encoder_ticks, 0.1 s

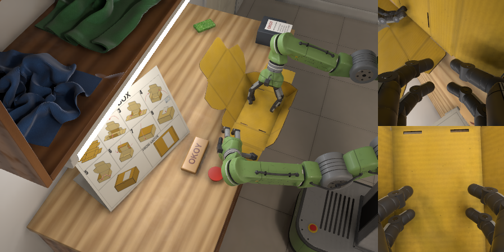R joints -11 -1 69 38 65 -122 62, 550 -7 885, 4 40 -92, 100 -7 1, 72, tips 18 -44 146, 18 44 147, -18 43 146, -18 -46 145. L joints 25 19 27 55 101 -120 -55, 626 219 908, 35 -79 -51, 4 56 -83, 21, tips 19 19 147, 18 -18 147, -18 -16 147, -18 17 147. Torso joints 675. Base. Camera 472 966 1999, 22 -55 -81, -92 -38 0
1925,2035,2836,2483,2792,656,2757,72,18,-44,146,18,44,147,-18,43,146,-18,-46,145,2336,2266,2356,2676,3195,683,1419,21,19,19,147,18,-18,147,-18,-16,147,-18,17,147,675,0,0,2048

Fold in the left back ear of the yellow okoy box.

1926,2030,2818,2490,2783,675,2738,72,18,-45,146,18,44,147,-18,44,148,-18,-42,148,2336,2266,2356,2677,3194,687,1422,12,19,14,147,18,-13,147,-18,-11,147,-18,12,147,674,0,0,2048
